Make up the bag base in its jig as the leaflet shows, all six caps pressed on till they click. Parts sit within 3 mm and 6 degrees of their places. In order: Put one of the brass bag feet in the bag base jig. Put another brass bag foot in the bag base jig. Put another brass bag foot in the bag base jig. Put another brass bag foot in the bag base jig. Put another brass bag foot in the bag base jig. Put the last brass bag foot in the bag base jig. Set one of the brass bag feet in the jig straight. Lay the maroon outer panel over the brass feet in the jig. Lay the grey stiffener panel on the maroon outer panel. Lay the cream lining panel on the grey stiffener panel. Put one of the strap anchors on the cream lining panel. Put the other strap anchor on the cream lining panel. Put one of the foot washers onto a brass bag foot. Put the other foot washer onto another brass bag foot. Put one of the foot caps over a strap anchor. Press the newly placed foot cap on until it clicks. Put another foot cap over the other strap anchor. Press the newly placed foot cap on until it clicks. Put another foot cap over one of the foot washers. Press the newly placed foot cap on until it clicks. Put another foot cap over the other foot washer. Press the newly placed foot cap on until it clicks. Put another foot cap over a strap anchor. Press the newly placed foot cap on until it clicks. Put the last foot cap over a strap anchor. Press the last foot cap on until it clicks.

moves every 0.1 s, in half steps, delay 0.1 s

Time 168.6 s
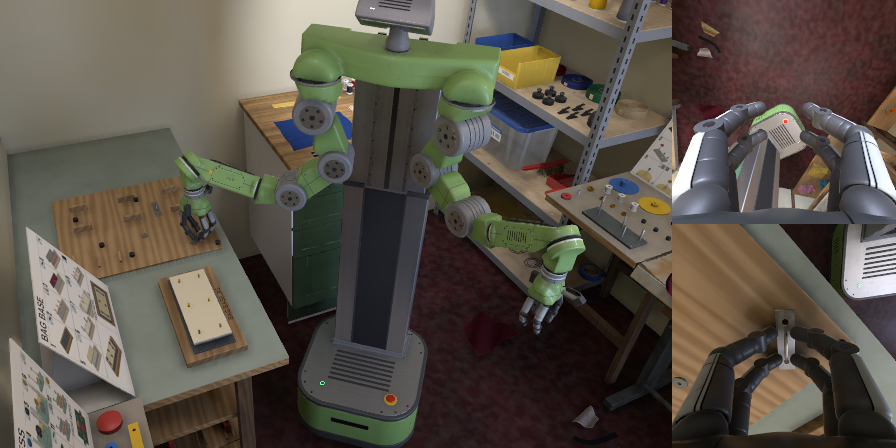C538 R402799625500600500593500464011t518488646i518514646m482515647r482490647e477750618 L640774517500600500428500430040t518528647i518472646m482472646r482528646e599737577

hold
Rm500492497
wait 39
R501500502
R501496502
R499490502r500510496
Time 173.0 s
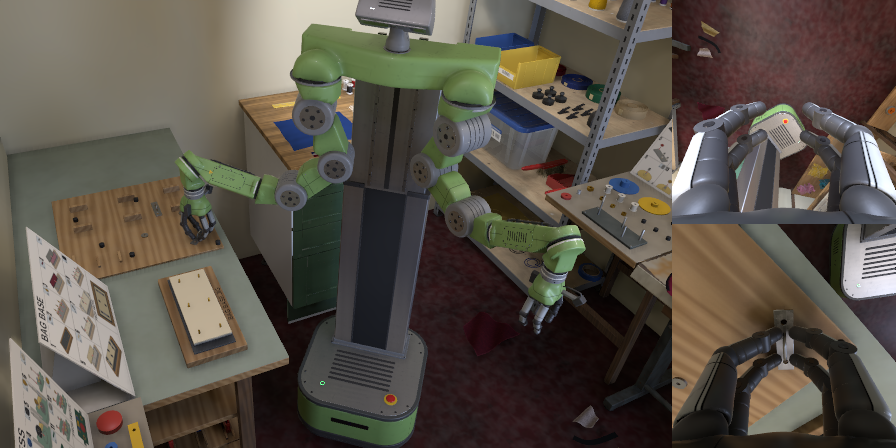C538 R402799625500600500593500464005t518491645i518513646m482514647r482489647e477750618 L640774517500600500428500430040t518528647i518472646m482472646r482528646e599737577

R498484501
R500478500
R503474495
R502464479500506500500
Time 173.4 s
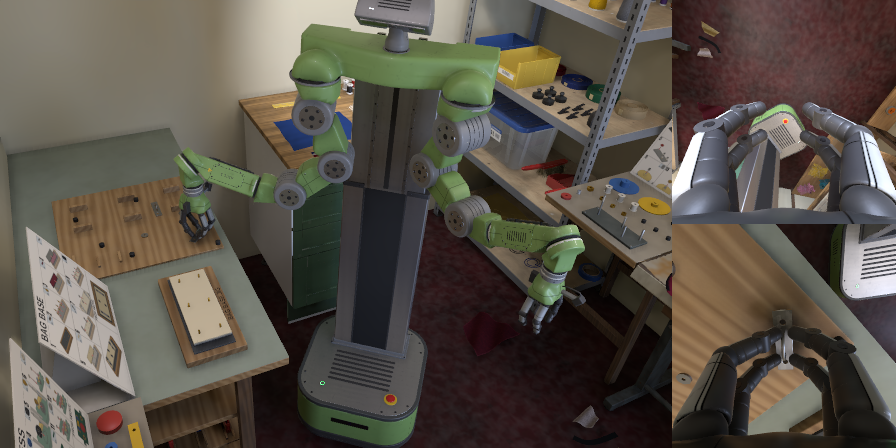C538 R402796625500600500593500464005t518491645i518512646m482513647r482489648e477748618 L640773517500600500428500430040t518528647i518472646m482472646r482528646e599737577

R500456456499512498500
R499456432499516498500
R502464410500520500500
R506474396500524500500
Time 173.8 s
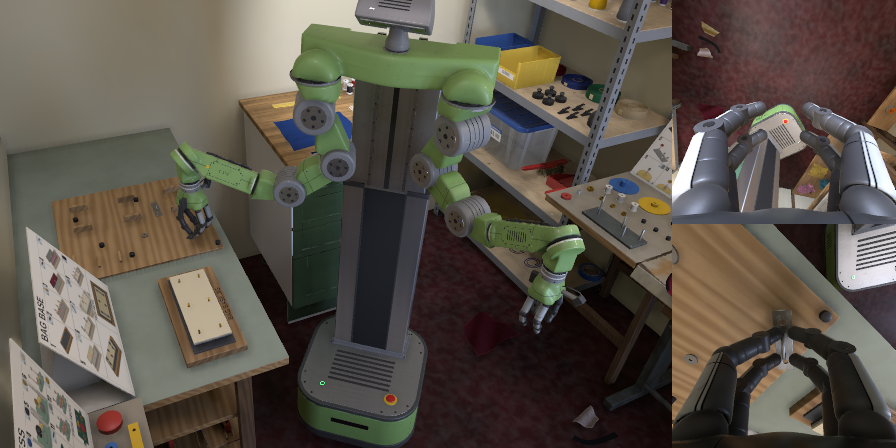C538 R402788616501600500591500458005t518491645i518512646m482513647r482489648e475745617 L640773517500600500428500430040t518528647i518472646m482472646r482528646e599737577

R507480394500526500500
R512488395498524501500
R516496396498524499500
R523498396498524499500
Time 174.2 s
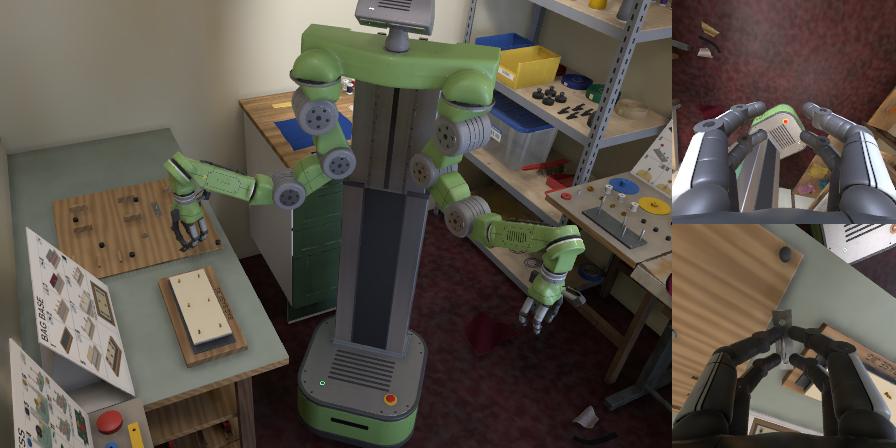C538 R403783594500600501582501442005t518491645i518512646m482513647r482489648e474745612 L640773516500600500428500430040t518528647i518472646m482472646r482528646e599737577

R527498397498524501500
R529498396498524501500
R531498398498524501500
R534498399498522499500
